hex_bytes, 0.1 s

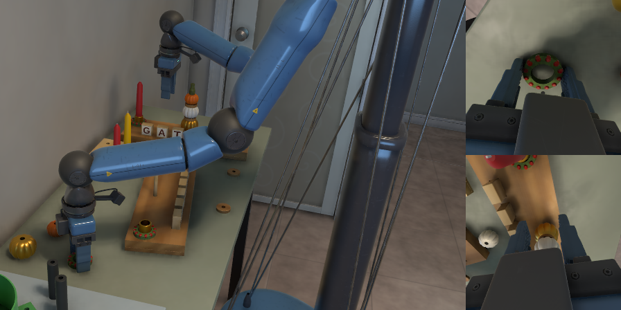R -138 651 1657, 0 100 0, 19 0 98, 41. L -253 789 972, 0 100 0, -43 0 90, 55. Base. Camera 803, 5 46 89, 99 -11 0

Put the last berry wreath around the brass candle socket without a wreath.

8008008008008008008F0803801806800800800892800800800
